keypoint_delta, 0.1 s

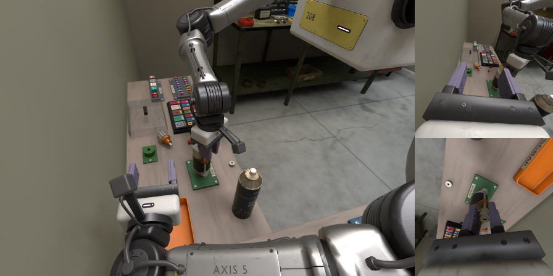R 14 423 393, 0 100 0, -62 0 -79, 21. L -98 322 241, -15 0 99, 99 0 15, 62. Base. Camera 591, 2 69 73, 100 -3 0

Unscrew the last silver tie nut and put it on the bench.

R503499504488500523513500478 L500500500
